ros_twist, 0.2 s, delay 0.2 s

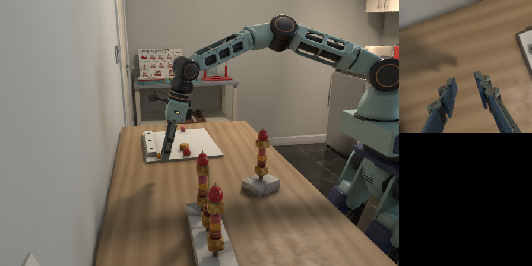R 749 -36 101, 26 -1 -97, -5 -100 0, 36. Base. Camera 793 1009 504, -14 -94 -31, -99 15 -1

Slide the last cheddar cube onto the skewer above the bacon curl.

twist: {linear: {x: 0.012, y: -0.270, z: -0.023}, angular: {x: 0.00, y: 0.00, z: 0.00}}
gripper: {position: 0.036}
cmd_vel: {linear: {x: 0.000, y: 0.000}, angular: {z: 0.00}}
